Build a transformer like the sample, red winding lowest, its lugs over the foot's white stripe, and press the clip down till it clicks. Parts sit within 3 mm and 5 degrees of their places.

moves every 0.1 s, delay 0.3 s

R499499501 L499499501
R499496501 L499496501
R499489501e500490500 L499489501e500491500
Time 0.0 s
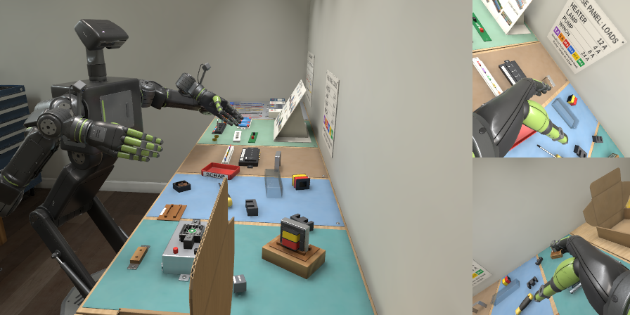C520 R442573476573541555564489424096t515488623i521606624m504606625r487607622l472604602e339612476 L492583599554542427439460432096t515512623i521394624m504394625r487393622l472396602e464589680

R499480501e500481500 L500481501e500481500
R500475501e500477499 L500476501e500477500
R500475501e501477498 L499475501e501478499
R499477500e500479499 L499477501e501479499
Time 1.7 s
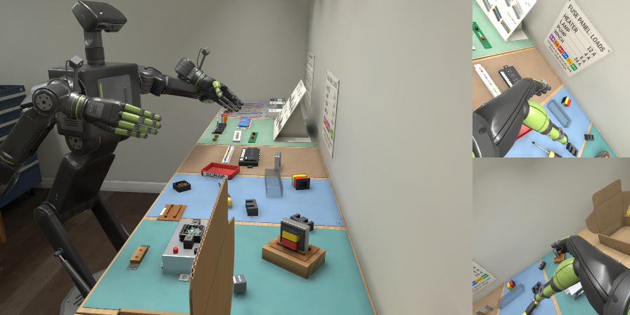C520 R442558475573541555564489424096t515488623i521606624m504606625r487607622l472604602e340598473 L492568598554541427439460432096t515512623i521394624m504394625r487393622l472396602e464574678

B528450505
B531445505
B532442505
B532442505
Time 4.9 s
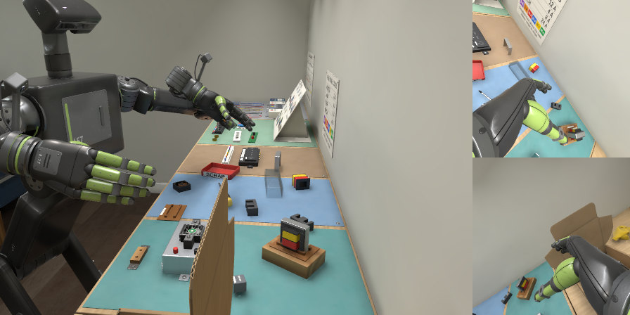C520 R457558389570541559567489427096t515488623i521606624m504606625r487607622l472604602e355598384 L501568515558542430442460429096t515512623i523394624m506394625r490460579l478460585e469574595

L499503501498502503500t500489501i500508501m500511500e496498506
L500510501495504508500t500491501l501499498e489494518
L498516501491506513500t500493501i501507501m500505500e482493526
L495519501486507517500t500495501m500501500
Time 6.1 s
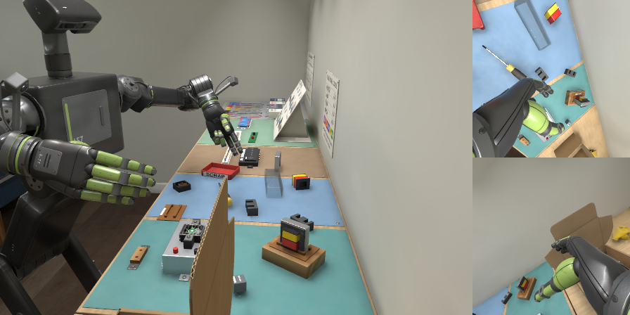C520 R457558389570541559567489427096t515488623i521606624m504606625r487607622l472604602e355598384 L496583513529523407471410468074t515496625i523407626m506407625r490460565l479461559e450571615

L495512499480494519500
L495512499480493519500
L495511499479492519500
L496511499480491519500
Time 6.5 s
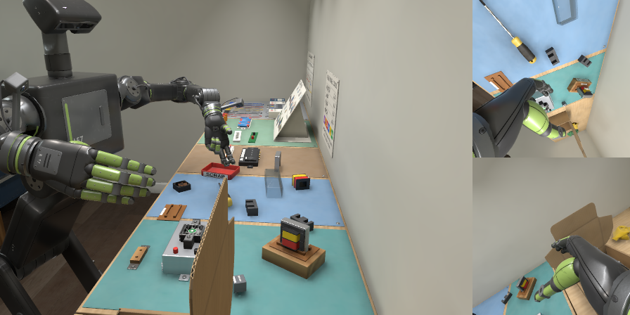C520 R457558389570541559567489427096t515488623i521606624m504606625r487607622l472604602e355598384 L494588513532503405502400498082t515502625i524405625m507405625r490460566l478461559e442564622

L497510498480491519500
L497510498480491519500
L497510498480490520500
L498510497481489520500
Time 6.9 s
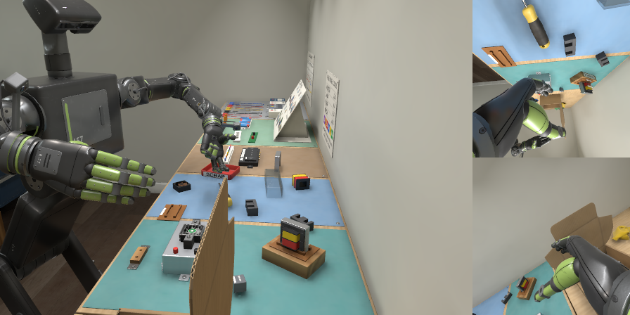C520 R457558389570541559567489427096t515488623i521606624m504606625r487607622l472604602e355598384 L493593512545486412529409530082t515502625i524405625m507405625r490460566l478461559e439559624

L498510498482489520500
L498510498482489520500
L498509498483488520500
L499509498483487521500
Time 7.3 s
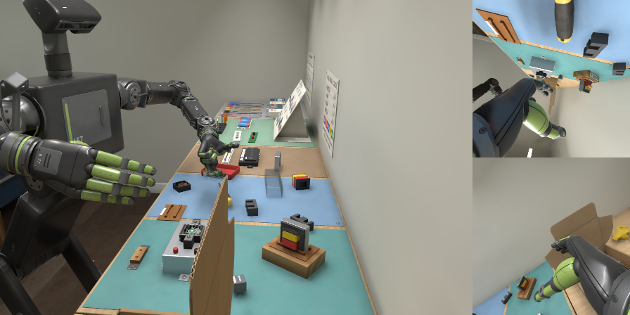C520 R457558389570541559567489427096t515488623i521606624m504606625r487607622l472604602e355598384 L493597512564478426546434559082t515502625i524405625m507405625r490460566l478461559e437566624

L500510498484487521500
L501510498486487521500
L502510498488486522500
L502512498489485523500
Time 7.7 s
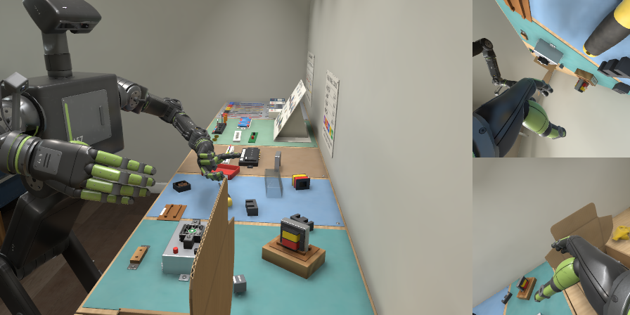C520 R457558389570541559567489427096t515488623i521606624m504606625r487607622l472604602e355598384 L494603512582485445548468581082t515502625i524405625m507405625r490460566l478461559e429584622

L503513498491485523500
L505513498493485523500e500518487
L507514498496484523500
L509517499500483523500
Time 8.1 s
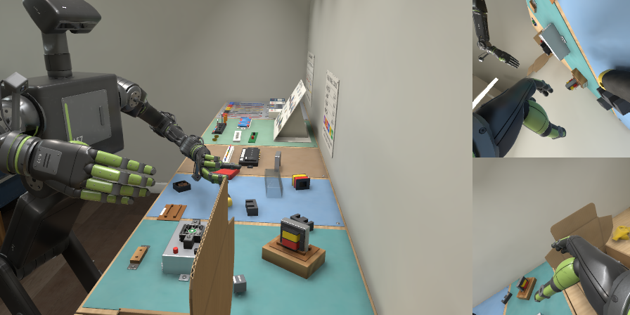C520 R457558389570541559567489427096t515488623i521606624m504606625r487607622l472604602e355598384 L495609512594507466535499594082t515502625i524405625m507405625r490460566l478461559e422597617

L511518499503483522500
L512519500506484520500
L510518500507487516500
L508515500507491510500
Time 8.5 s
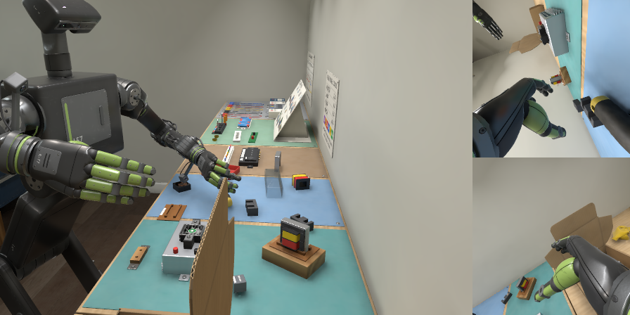C520 R457558389570541559567489427096t515488623i521606624m504606625r487607622l472604602e355598384 L499617512592538488509510599082t515502625i524405625m507405625r490460566l478461559e424605610

L506511501505495506500
L503505501
hold
hold
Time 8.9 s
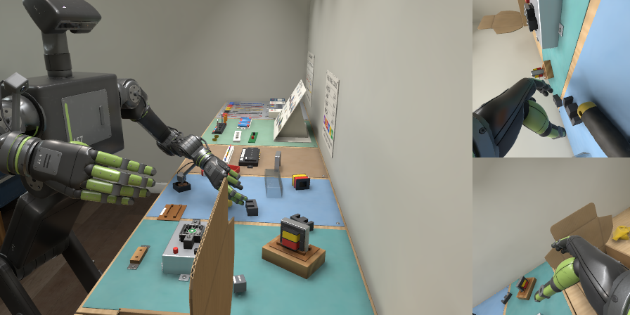C520 R457558389570541559567489427096t515488623i521606624m504606625r487607622l472604602e355598384 L503626512582557507491501600082t515502625i524405625m507405625r490460566l478461559e432611601

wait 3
L499498502
hold
hold
L500501501
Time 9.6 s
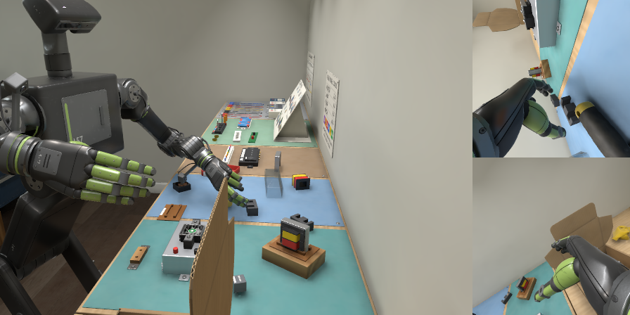C520 R457558389570541559567489427096t515488623i521606624m504606625r487607622l472604602e355598384 L503626512581558508490500600082t515502625i524405625m507405625r490460566l478461559e433612599

L503507502
L506514504499499500500
L508519504
L510521504
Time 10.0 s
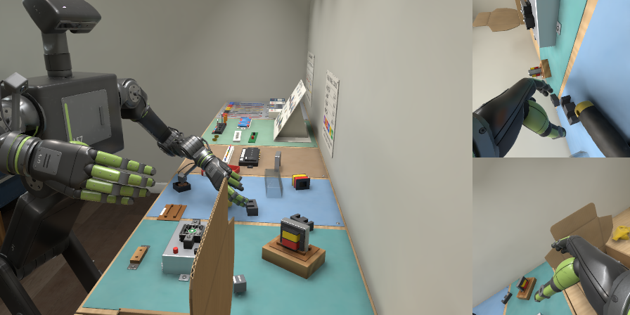C520 R457558389570541559567489427096t515488623i521606624m504606625r487607622l472604602e355598384 L503627512581558508490500599082t515502625i524405625m507405625r490460566l478461559e433612600

L508516502
L505509501
L502503501
hold
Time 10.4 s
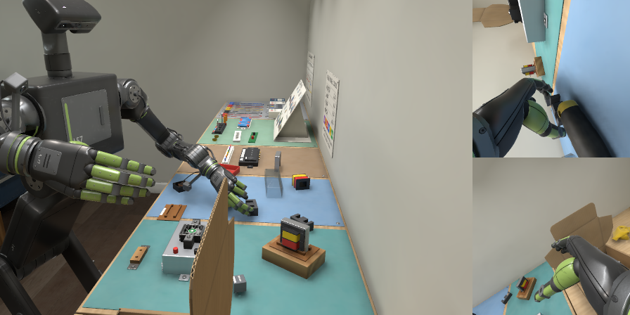C520 R457558389570541559567489427096t515488623i521606624m504606625r487607622l472604602e355598384 L507635514581558509489500599082t515502625i524405625m507405625r490460566l478461559e431613600

hold
Lt500496500i500506500m500505500
hold
Lt500496500i500506500m500505500
Lt500496500i500506500m500505500
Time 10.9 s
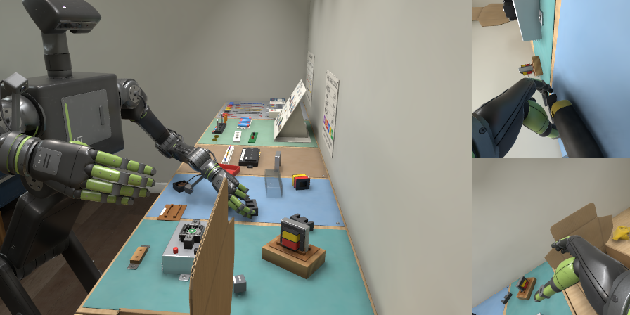C520 R457558389570541559567489427096t515488623i521606624m504606625r487607622l472604602e355598384 L508637514581558509489501599081t515501625i524405625m507405625r490460566l478461559e431613599

Lt500496500i500506500m500505500
Lt500496500i500506500m500505500
Lt500496500i500500501m500505500
Lt500496500i500498500m500505500
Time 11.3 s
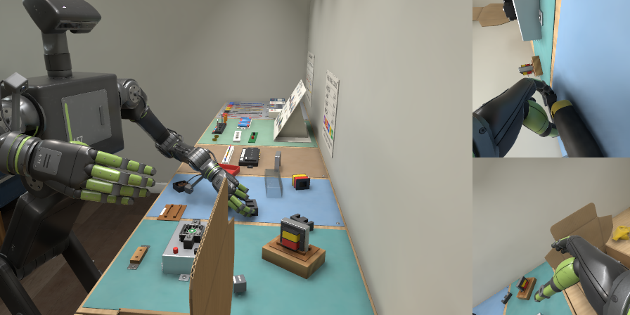C520 R457558389570541559567489427096t515488623i521606624m504606625r487607622l472604602e355598384 L508637514581558509489500599068t515496625i524414625m506412625r490460566l478461559e431613599

Lt499500500i500501500m500501500
Lt500489500i500507500m500505499r500500499l501500499
Lt501478498i499513499m500511498r500500497l501500497
Lt502470496i499515498m499514497
L499495501r500500497l501500497
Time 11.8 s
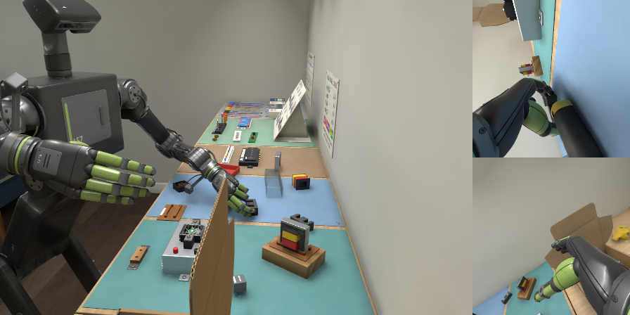C520 R457558389570541559567489427096t515488623i521606624m504606625r487607622l472604602e355598384 L508637514581558509489500599063t515494625i524415626m507416626r490460566l478461559e431613599

L499485501500500501500t502470495i499516498m499516496r500500497
L497473500499500507500l500500498
L492462499499501517500t501470495m500515497r500500497l500500498
L483462499500502524500
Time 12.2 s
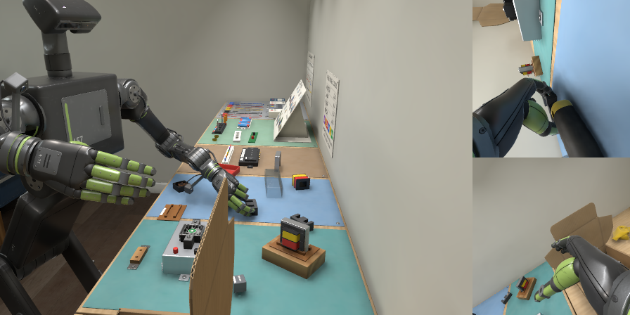C520 R457558389570541559567489427096t515488623i521606624m504606625r487607622l472604602e355598384 L508636514581558509489500599059t516492625i524417625m506417625r490460562l479461556e432612600

L472468499500503528500r500499497l500499498
L465476498500503529500
L463482498500503530500
L463488497500503530500t500470495r500499498l500499499
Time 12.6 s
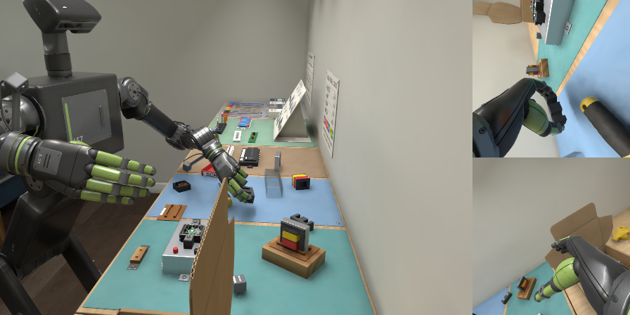C520 R457558389570541559567489427096t515488623i521606624m504606625r487607622l472604602e355598384 L504624513567574507491499600059t516492625i524417625m507417625r490460559l479461554e443604601

L464493497499503530500
L464496497499503530500
L464499497500502530500r499498499l500499499
L463501497500502530500
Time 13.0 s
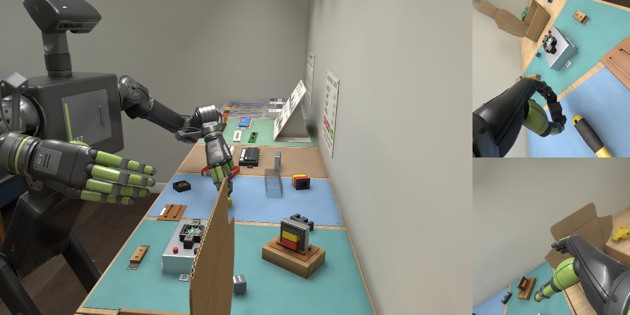C520 R457558389570541559567489427096t515488623i521606624m504606625r487607622l472604602e354598384 L485617512524597504498496600059t515492625i524418625m507417625r490458557l478459552e453598598

L462504497500503530500e496514490
L462510497500503529500e491517492
L464516497500502527500
L471519498500502522500t503470495
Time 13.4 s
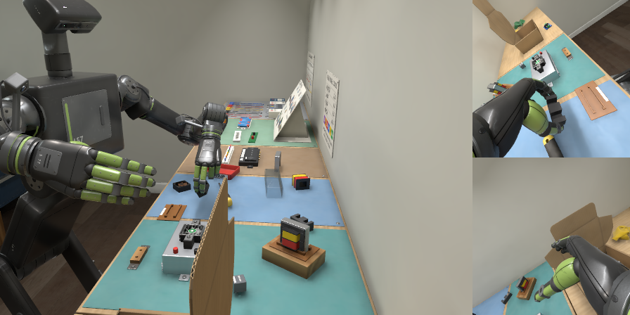C520 R457558389570541559567489427096t515488623i521606624m504606625r487607622l472604602e354598384 L468617510479598504504497600059t514492625i524418625m507417625r490457556l478458551e453602594

L482520499499501514500
L492516500499501507500
L497508500
L500502500
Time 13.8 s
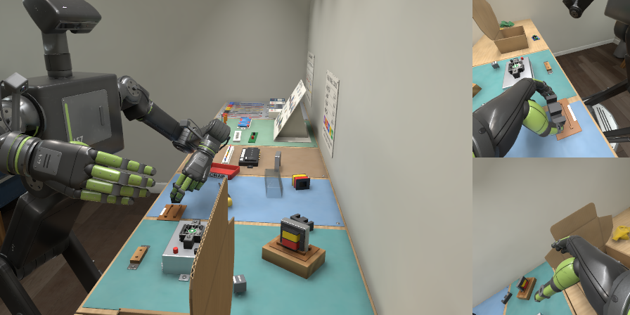C520 R457558389570541559567489427096t515488623i521606624m504606625r487607622l472604602e354598384 L453623509448585505509499600059t514492624i524418625m507417625r490457556l478458551e449607592

hold
hold
hold
L499500502
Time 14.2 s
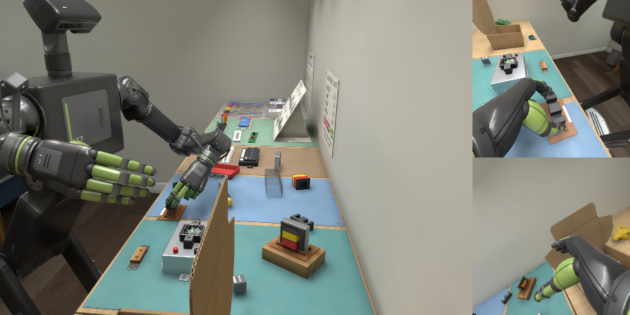C520 R457558389570541559567489427096t515488623i521606624m504606625r487607622l472604602e355598384 L451628509443582505510500600059t514492624i524418625m507417625r490457556l478458551e447609592

L499502502501499500500
L498503502t504470495i498516498
L498503502501500499500
L498502502
L499503502
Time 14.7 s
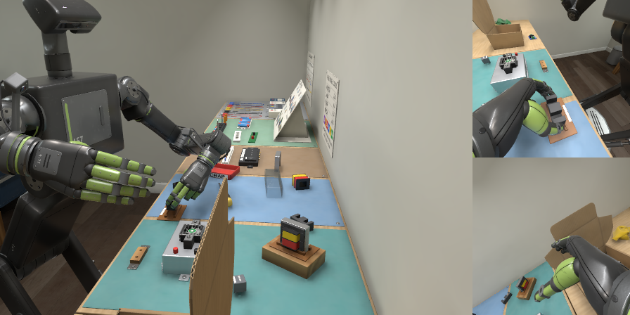C520 R457558389570541559567489427096t515488623i521606624m504606625r487607622l472604602e354598384 L451629509443582506509499600059t515492624i524418625m507417625r490457556l478458551e446609593

L499503502500499500500
L499503502
L499503501
L499504501
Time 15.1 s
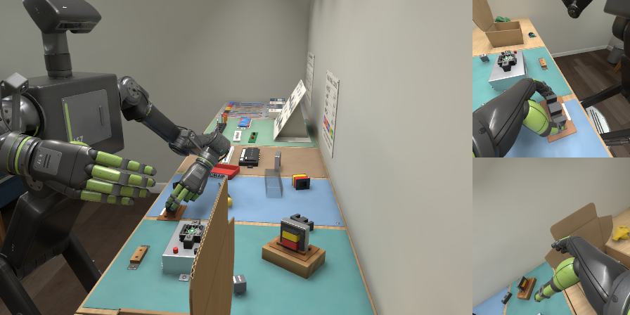C520 R457558389570541559567489427096t515488623i521606624m504606625r487607622l472604602e355598384 L451630509443582506509499600059t516492625i523417625m506417625r490457556l478458551e446609593

L499504501
L499503501
L499499501
L499498501t500470495
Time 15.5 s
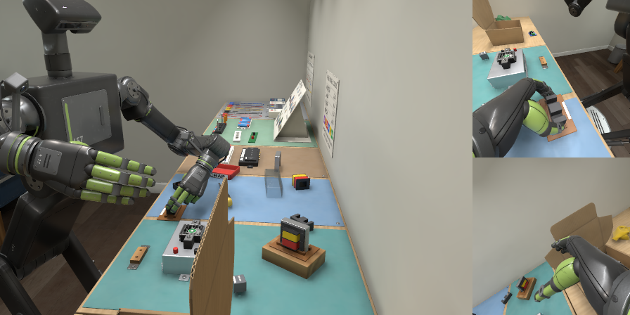C520 R457558389570541559567489427096t515488623i521606624m504606625r487607622l472604602e355598384 L451632510443582506508498600059t516492625i523417625m506417625r490457556l478458551e445610593

hold
hold
hold
hold
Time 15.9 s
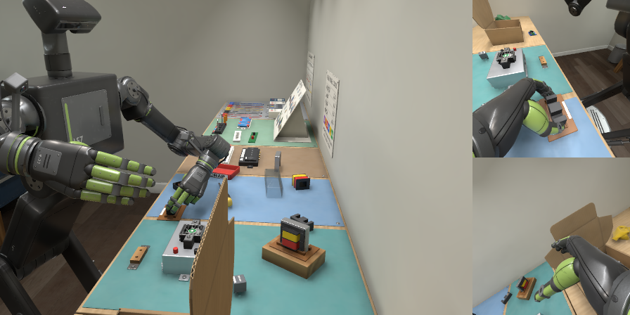C520 R457558389570541559567489427096t515488623i521606624m504606625r487607622l472604602e355598384 L451632509443582506508498600059t517492624i523417625m506417625r490457556l478458551e445610593

hold
L500497501
L500495501
L499495501
L499496501499501499500
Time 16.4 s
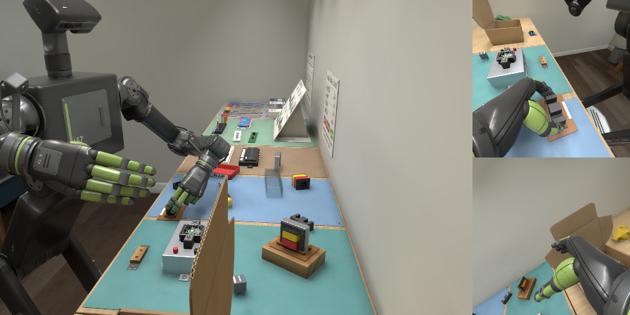C520 R457558389570541559567489427096t515488623i521606624m504606625r487607622l472604602e355598384 L451632509443582506508498600059t515492624i523417625m506417625r490457556l478458551e444610593

L499498501
L499501501
L499503501
L499503501
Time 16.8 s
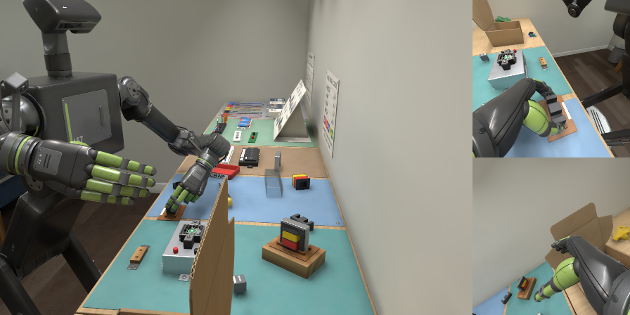C520 R457558389570541559567489427096t515488623i521606624m504606625r487607622l472604602e355598384 L451631510444583506509499600059t515492624i523417625m506417625r490457556l478458551e445609593

L499503501
L499503501
L500503501
L500502501
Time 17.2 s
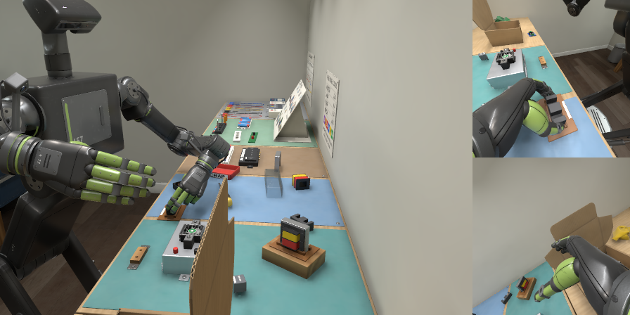C520 R457558389570541559567489427096t515488623i521606624m504606625r487607622l472604602e355598384 L451633510444583506509499600059t515492624i523417625m506417625r490457556l478458551e444610594

L499501501
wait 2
Lt500482498i500509499m500509498
L499499501t500497500i500502500m500502500
Lt500502500i500498500m500498500
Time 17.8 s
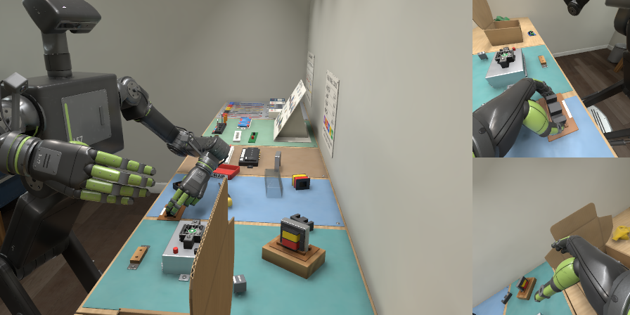C520 R457558389570541559567489427096t515488623i521606624m504606625r487607622l472604602e355598384 L451634510444583505509499600059t516492624i524418625m507417625r490457556l478458551e444610594

Lt500503500i500496500m500496500
Lt500506500i500492500m500492500r500501501l500501501
L500498501t500508500i500491500m500491500r500501502
L502491501t500505500r500502506l501502505
L506482501500500499500t500501500r500501504l501501504
L515474504500499496500r500501506l501501506
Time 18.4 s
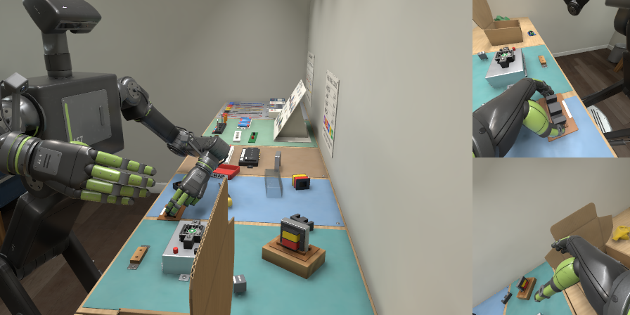C520 R457558389570541559567489427096t515488623i521606624m504606625r487607622l472604602e355598384 L451634510444583506509499600072t515498624i524411625m507411625r490457556l478459551e444610594

L524471509500498494500r500501505
L534475515500498491500l501501503
L541483521501497488500
L545488524501497487500r500500501l500500501
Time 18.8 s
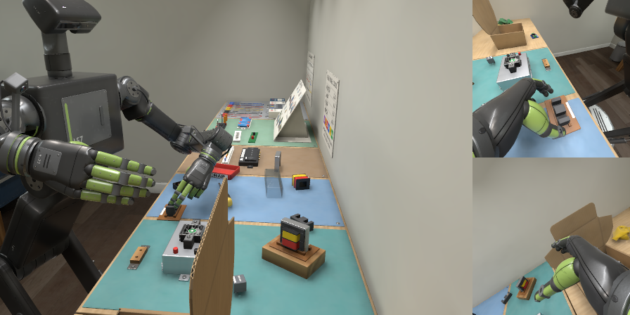C520 R457558389570541559567489427096t515488623i521606624m504606625r487607622l472604602e355598384 L456625511447585505508499600079t515501624i524406625m507406625r490459563l478460557e447608593

L545491525501497486500
L545493525501496485500
L544494524501496485500
L544495524501497485500
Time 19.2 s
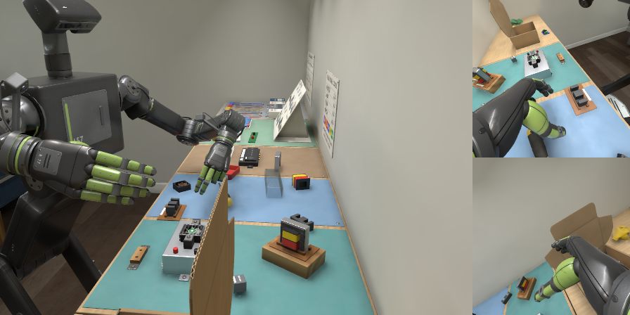C520 R457558389570541559567489427096t515488623i521606624m504606625r487607622l472604602e354598384 L477618521465594504502497600079t515500624i524406625m507406625r490460566l478461559e453598598

L545496525501497484500
L545497525501496484500
L544498524501496484500
L543498524501496484500
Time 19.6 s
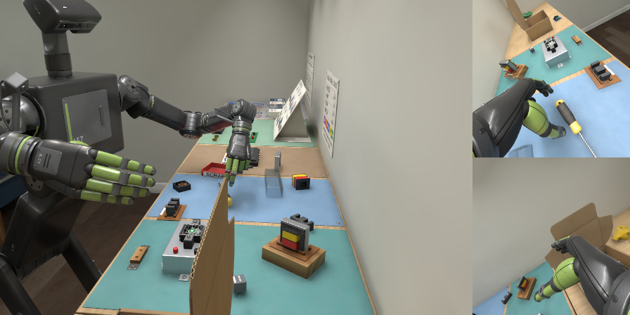C520 R457558389570541559567489427096t515488623i521606624m504606625r487607622l472604602e354598384 L495617530484599504497496600079t515500624i524406625m507406625r490460566l478461560e454594600

L543498525501496484500
L544499525501497485500
L545500525501497485500
L544501524501496485500
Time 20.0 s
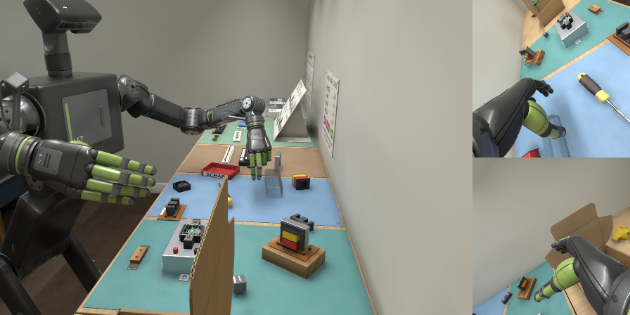C520 R457558389570541559567489427096t515488623i521606624m504606625r487607622l472604602e354598384 L516616541507600505489496599079t515500624i524406625m507406625r490460566l478461560e455591602

L543501523501496486500
L542502522500497488500
L539503520500498489500
L530506515501498492500
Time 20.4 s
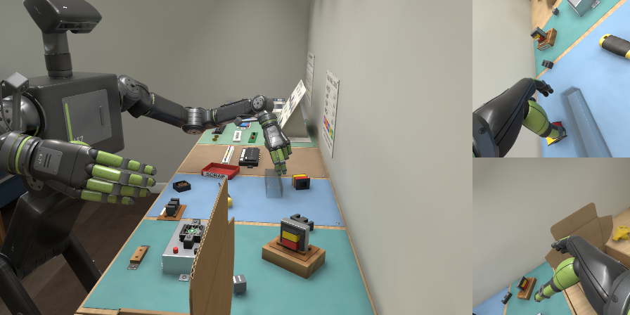C520 R457558389570541559567489427096t515488623i521606624m504606625r487607622l472604602e354598384 L537617551528596507483498599079t515500624i524406625m507406625r490460566l478461560e456590601

L519508510501499495500
L509506504
L502502501
hold
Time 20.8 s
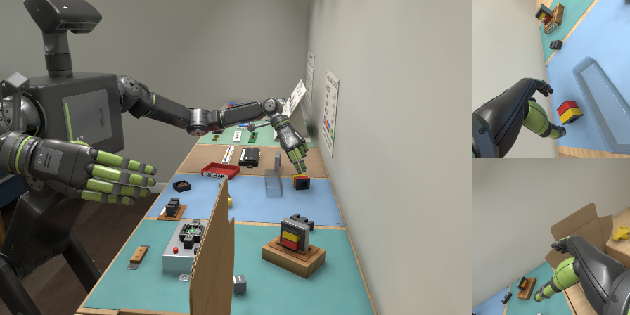C520 R457558389570541559567489427096t515488623i521606624m504606625r487607622l472604602e354598384 L553619559540591509480500598079t515500624i524406625m507406625r490460566l478461560e460590596

hold
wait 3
L498499499
hold
hold
